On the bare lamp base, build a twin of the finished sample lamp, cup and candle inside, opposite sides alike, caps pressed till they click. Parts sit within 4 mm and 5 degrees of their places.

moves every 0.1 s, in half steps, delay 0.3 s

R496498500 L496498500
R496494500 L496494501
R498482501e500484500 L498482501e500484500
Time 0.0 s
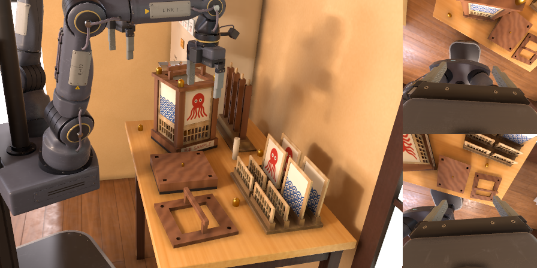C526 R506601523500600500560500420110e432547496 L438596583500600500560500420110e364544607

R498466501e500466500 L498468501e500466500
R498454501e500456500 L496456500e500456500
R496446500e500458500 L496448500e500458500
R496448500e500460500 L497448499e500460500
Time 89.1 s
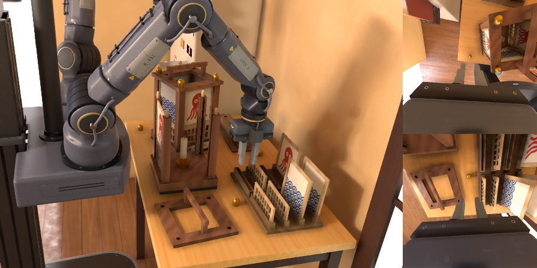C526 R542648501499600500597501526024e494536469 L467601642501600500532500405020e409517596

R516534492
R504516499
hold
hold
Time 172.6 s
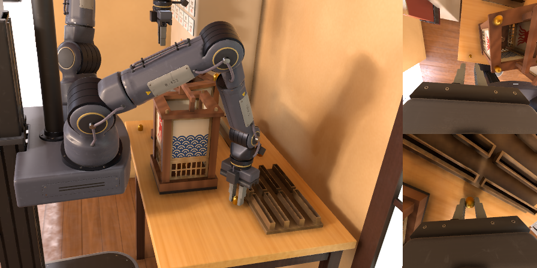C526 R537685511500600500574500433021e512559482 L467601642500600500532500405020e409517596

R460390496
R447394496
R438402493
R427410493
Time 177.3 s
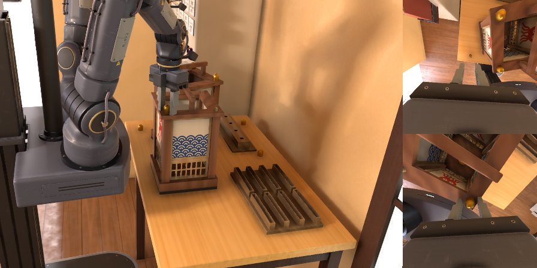C526 R481620526500600499575500434036e461519463 L464610641500600500529500404040e411517596

R499464498 L471610485499506498500
R504452492502502499500 L471608485499506498500
R512450481500504500500 L469612486500506500500
R535462451500512500500 L469614486502508499500
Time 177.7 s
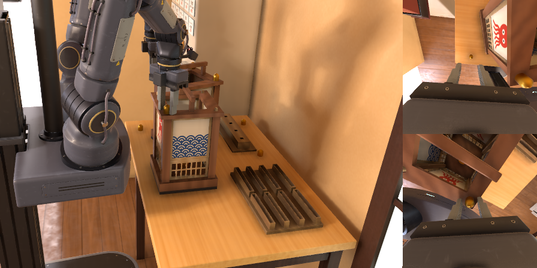C526 R481619525499600499575500433036e460519462 L459633639500600501525500403040e421519597

R556480422500518500500 L472610487502508499500
R565486405500520500500 L476598488
R568486402500522500500 L479582489499504498500
R571486403499524498500 L486560492
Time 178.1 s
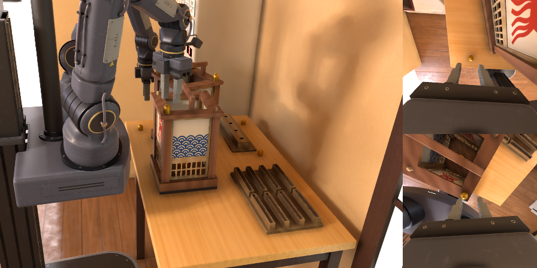C526 R485609520500600500572500430036e453519456 L453658636500600500520500402040e436528608

R569486404499522498500 L494538496
R570486401499522498500 L497518499
R569488404497522499500
R569488404497522499500
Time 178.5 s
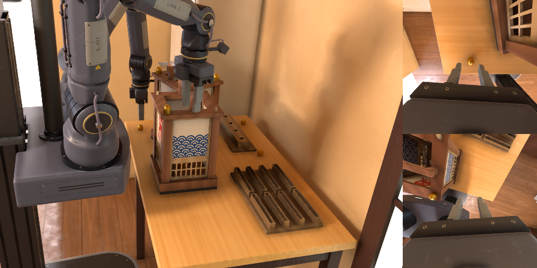C526 R500606500500600501559501419036e445519450 L449676634501600500517500401040e443540622

R569486404499522498500
R560488416500520500500
R552490427500516500500
R538492447499512498500
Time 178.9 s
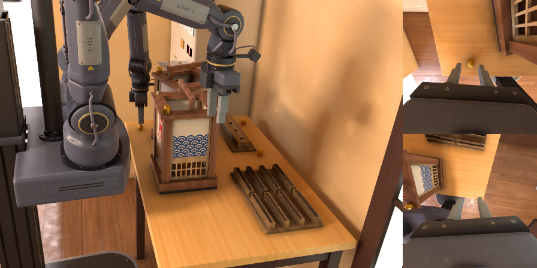C526 R517603476500600501543500410036e447519451 L448679634501600500517500401040e443542624

R522496466497508499500
R509496484
R502498495
hold
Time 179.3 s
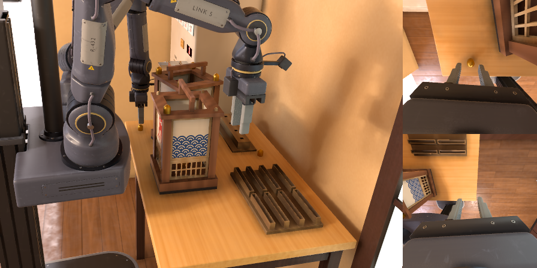C526 R527601462500600501533501406036e452520452 L449679634501600500517500401040e443542624

hold
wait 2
L498500501
R498500501 L499500503
hold
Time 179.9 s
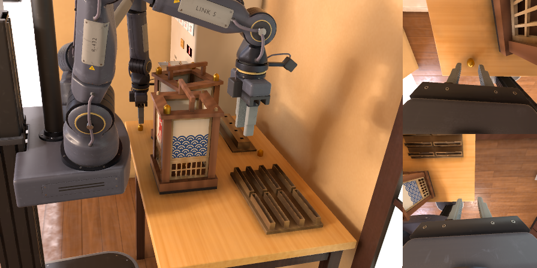C526 R528601460500600500532500405036e453520452 L448679634501600500517500401040e443542624

hold
hold
L499514496
L497528493501502502500
R498498501 L496532495
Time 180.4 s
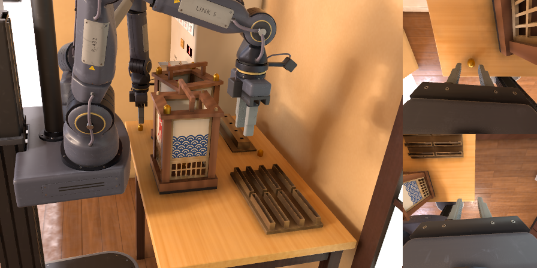C526 R528601461500600500532500405036e453520452 L448679634501600500517500401040e443543624

L499530498500500500500
L497524499
L497518499
hold
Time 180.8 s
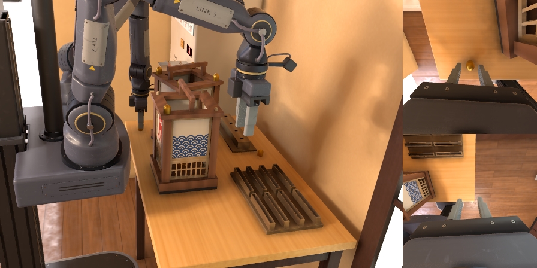C526 R528601461500600500532500405036e453520452 L448685633500600500516500401040e446549628

hold
hold
L497500499500500500460
hold
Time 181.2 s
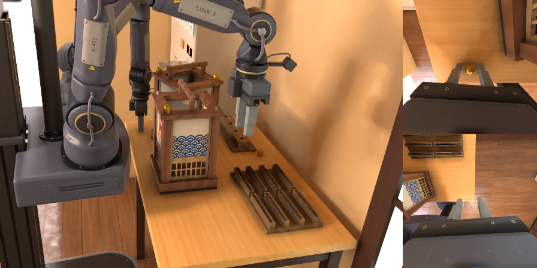C526 R528601461500600500532500405036e453520452 L448688633500600500517500401040e447551630

hold
hold
hold
hold
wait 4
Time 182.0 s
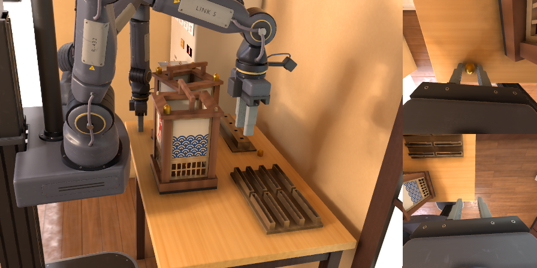C526 R528601461500600500532500405036e453520452 L448688633500600500517500401026e447551630

L500486500
L500466500
L497438499
L497408499
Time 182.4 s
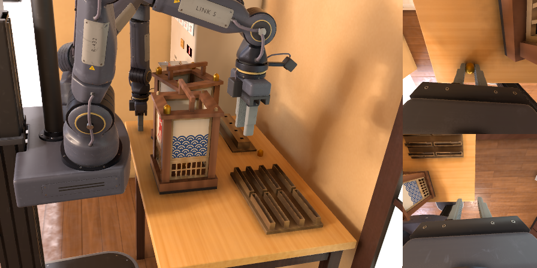C526 R528601461500600500532500405036e453520452 L448688633500600500517500401021e447551630

L499386498e466408408
L497384499
L499382498
L500382494
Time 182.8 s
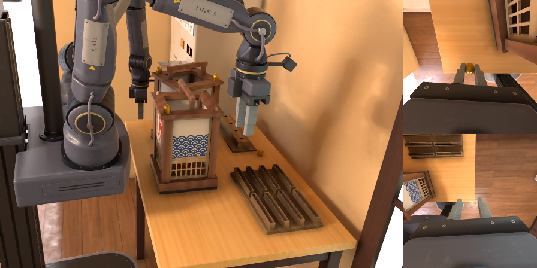C526 R528601461500600500532500405036e453520452 L448672633500600500517500401021e442539621

L503386486
L507390474e351468472
L511394460e318498521
L515404448e335528550
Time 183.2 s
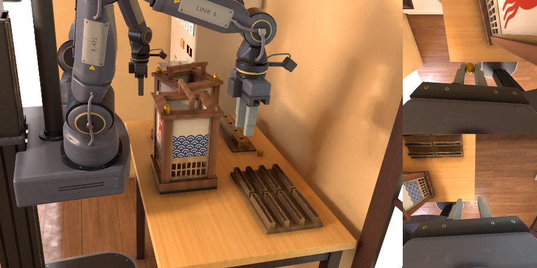C526 R528601461500600500532500405036e453520452 L449643632501600500516500401021e421519598

L522410432
L527424417
L532436403
L534448396
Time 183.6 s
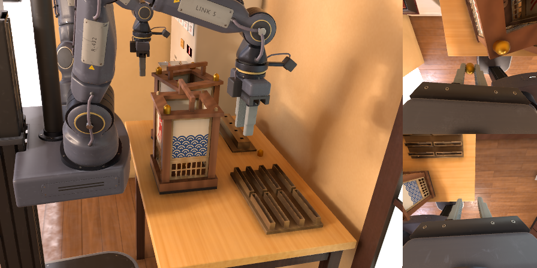C526 R528601461500600500532500405036e453520452 L452624622500600500516500401021e392521603

L537458392
L537468388
L538478384
L539486385
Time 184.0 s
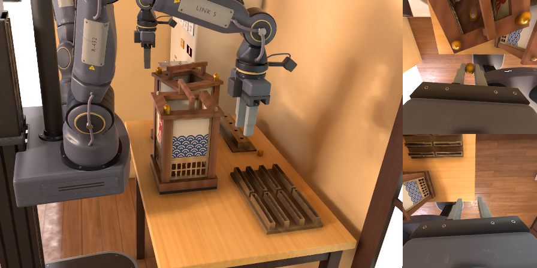C526 R528601461500600500532500405036e453520452 L460610598500600501517501401021e387523607

L537492388
L533498398
L524506421
L513514455
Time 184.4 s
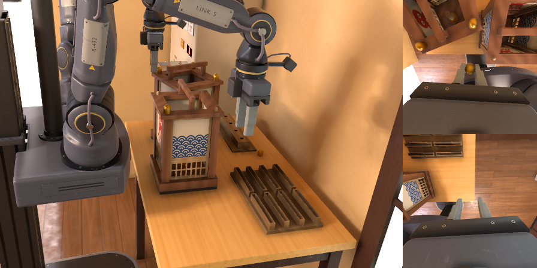C526 R528601461500600500532500405036e453520452 L467607576500600501517501401021e397519601

L506516481
R496498501 L500510494
L497502499
hold
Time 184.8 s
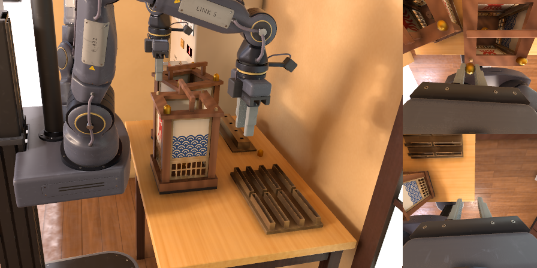C526 R528601460500600500532500405036e453520452 L471609562500600500517500401021e407516592

hold
L497514499
L496530500501498502500
L496534500e518498479
L498528501e514498480
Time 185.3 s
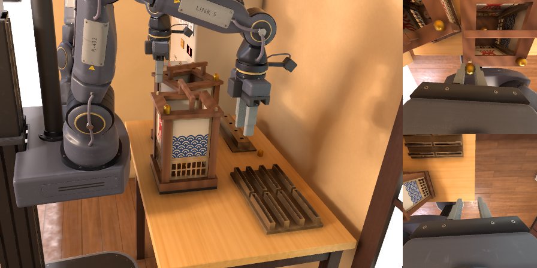C526 R528601460500600500532500405036e453520452 L472609562500600500517500401021e408516591

L498524501
L498518501
L496516501
L496516500
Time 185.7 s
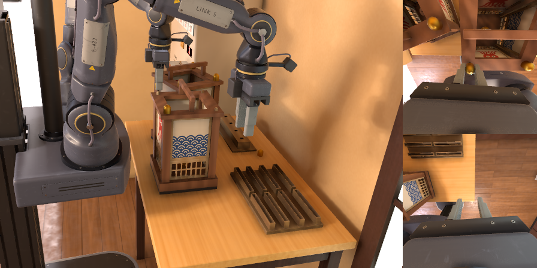C526 R528601460500600500532500405036e453520452 L471616562499600500517501402021e411515587

L497516499
L498520501
L497520503
hold
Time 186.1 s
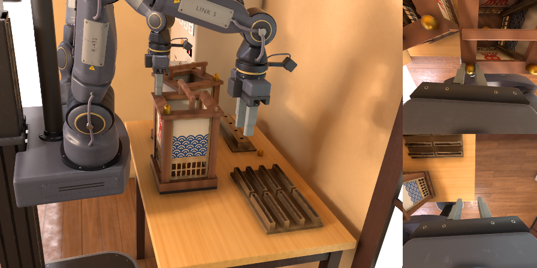C526 R528601460500600500532500405036e453520452 L471620561499600500517501402021e413515585

L496508501
L496502501
hold
hold
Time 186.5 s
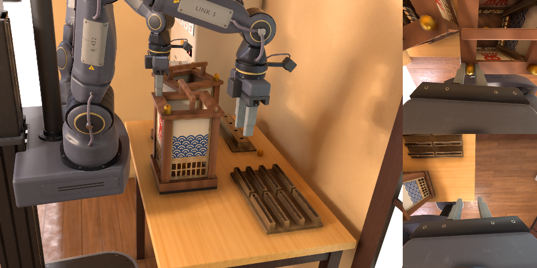C526 R528601460500600500532500405036e453520452 L472621561499600500517500401021e414515585

L496498501
L496494501
hold
hold
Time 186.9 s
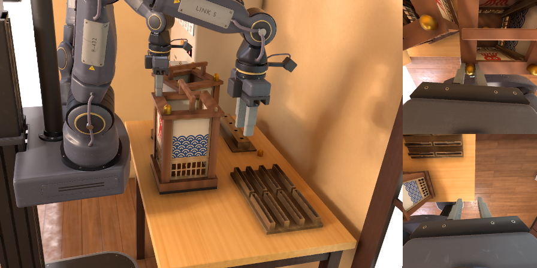C526 R528601460500600500532500405036e453520452 L472621561499600500517500402021e414515585

hold
L498500501500500500519
L498504501
hold
hold
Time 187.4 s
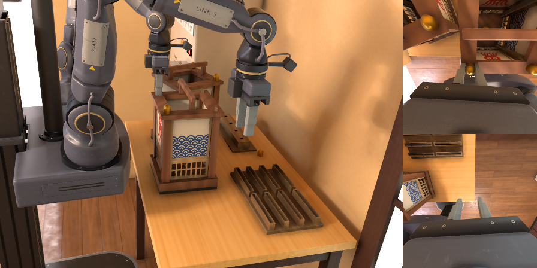C526 R528601460500600500532500405036e453520452 L472620562499600500517500402021e413515585

hold
L496496501
L496482501
L498464501
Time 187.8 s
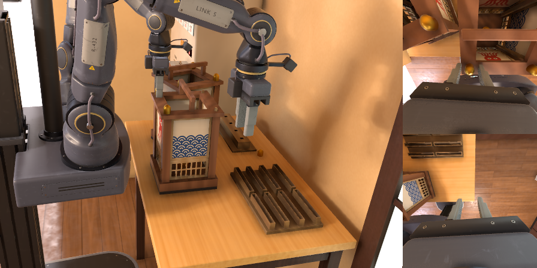C526 R528601460500600500532500405036e453520452 L472621562499600500517500402040e414515585

L498452505
L500448517
L506456555500496500500
L510468590500492500500
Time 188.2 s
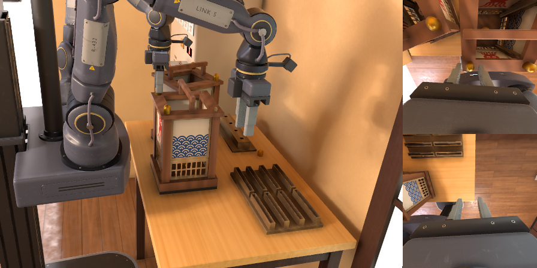C526 R528601460500600500532500405036e453520452 L471615562499600500517500402040e411515587

L511474598500492500500
L510478586500494500500
L507484564
L503492542500498500500
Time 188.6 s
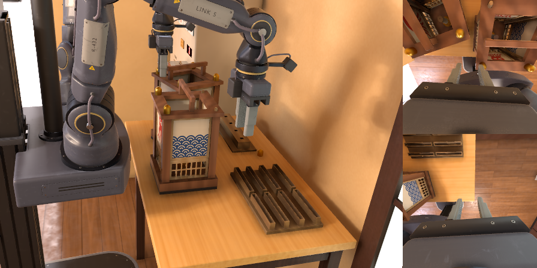C526 R528601461500600500532500405036e453520452 L474607576499600500521500402040e405517594

L501496519
hold
hold
hold
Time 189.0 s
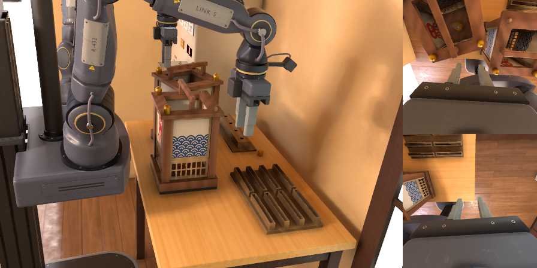C526 R528601461500600500532500405036e453520452 L475604588499600499523499403040e403517597

hold
B500501496
B501505485
B502510470
B503514456
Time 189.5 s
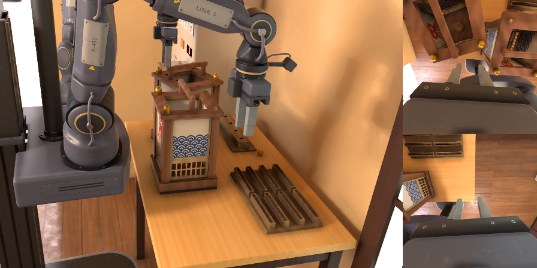C526 R528601461500600500532500405036e453520452 L475604588499600499523500403040e403517597

B504518445
B505520437
B505521431
B505521433
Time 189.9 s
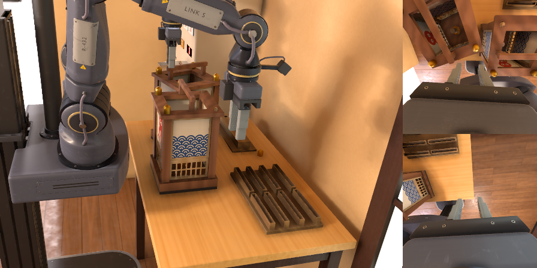C526 R520601453500600500521500402036e444520453 L482604585499600500513500401040e412517603

L498498501 B505520436
B504518444
B503515454
B502510469
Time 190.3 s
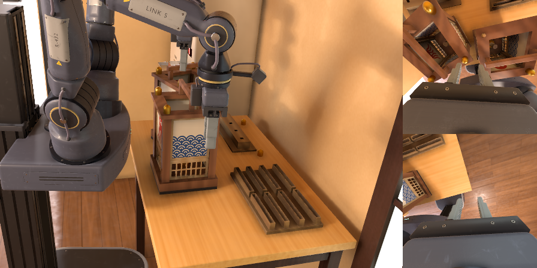C526 R504601441500600500501500400036e428520456 L493604578499600500493500400040e428517609

B501505484
hold
hold
hold
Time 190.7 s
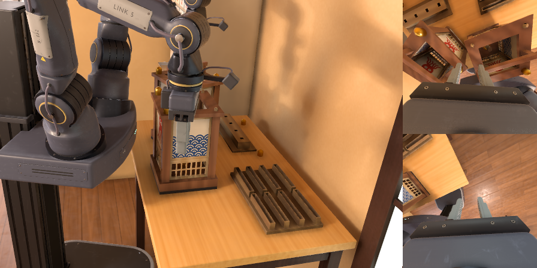C526 R493601436500600500489500401036e421520459 L499604573499600500480500402040e437517612

hold
L510498509
L527500520500498500500
L553522534500494500500
